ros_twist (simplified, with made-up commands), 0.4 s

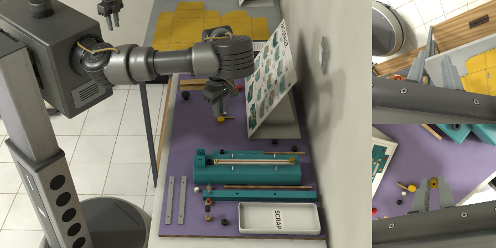R 396 -401 964, 1 0 -100, -100 -2 -1, 16. L 511 340 985, 0 0 -100, 99 11 0, 28. Base. Camera -509 -1239 1973, 51 57 -65, 71 -70 -6

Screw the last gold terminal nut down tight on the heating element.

right_twist: {linear: {x: -0.118, y: -0.122, z: 0.058}, angular: {x: 0.00, y: 0.00, z: 0.77}}
right_gripper: {position: 0.000}
left_twist: {linear: {x: 0.000, y: 0.000, z: 0.000}, angular: {x: 0.00, y: 0.00, z: 0.00}}
left_gripper: {position: 0.028}
cmd_vel: {linear: {x: 0.000, y: 0.000}, angular: {z: 0.000}}
